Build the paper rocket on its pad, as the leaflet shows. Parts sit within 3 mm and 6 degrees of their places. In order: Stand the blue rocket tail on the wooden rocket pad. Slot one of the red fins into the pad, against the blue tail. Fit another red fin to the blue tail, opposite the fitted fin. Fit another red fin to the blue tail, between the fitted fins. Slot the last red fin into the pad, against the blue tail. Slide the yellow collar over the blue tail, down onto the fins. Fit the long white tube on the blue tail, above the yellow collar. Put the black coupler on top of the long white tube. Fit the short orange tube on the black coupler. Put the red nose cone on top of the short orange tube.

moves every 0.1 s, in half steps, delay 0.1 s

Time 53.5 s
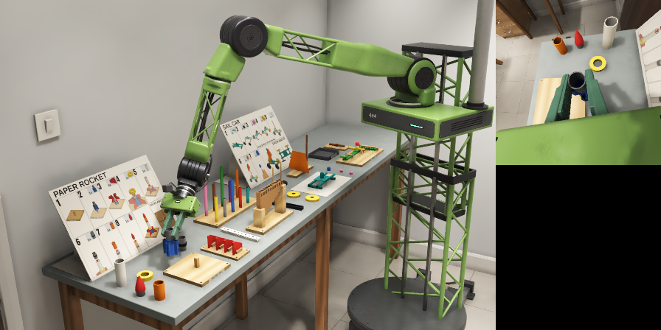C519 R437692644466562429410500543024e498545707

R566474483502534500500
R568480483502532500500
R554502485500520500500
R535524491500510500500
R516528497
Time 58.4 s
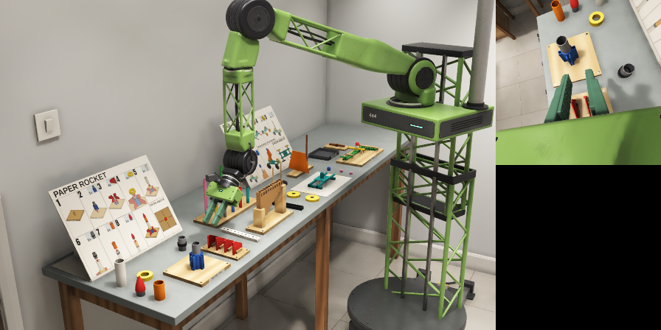C519 R465693673459571442418500557023e499533715

R525546587509494492500
R507552544506498497500
R495544507
R493528495
R495514497
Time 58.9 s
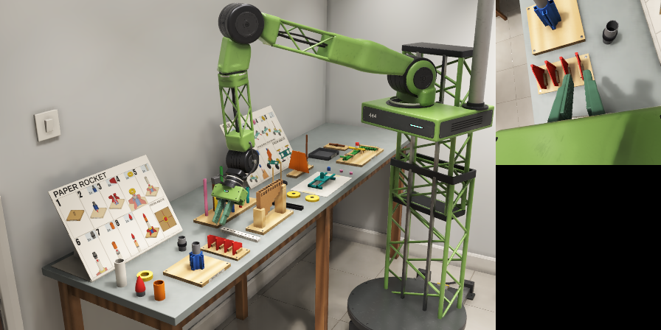C519 R469704687464575445416500555019e493541722

R497504496
R497502496
hold
hold
hold
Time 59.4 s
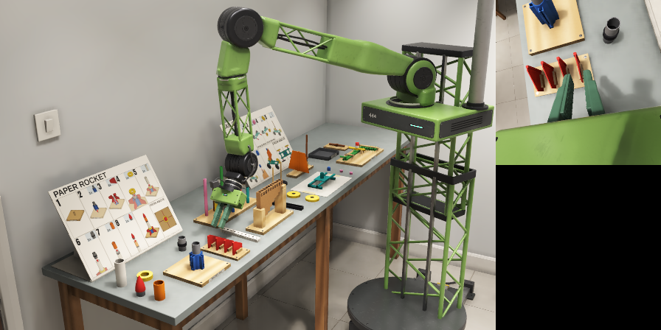C519 R468705686464575445416500555019e493542722

R497506494
R492514489500500500497
R488526482
R483532475500498500494
R483534475
R486526480500500500500
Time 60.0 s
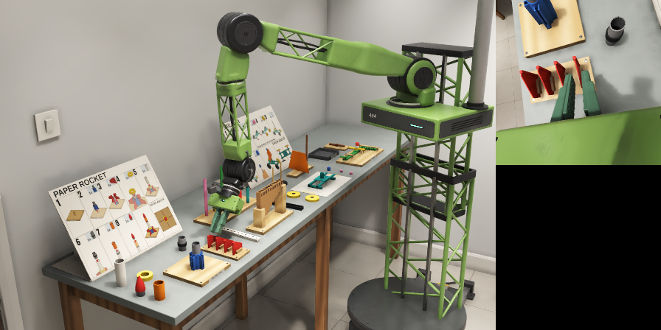C519 R465711682464575445416500554012e492549718

R491518485
R494512491
hold
R500500500500500500503
hold
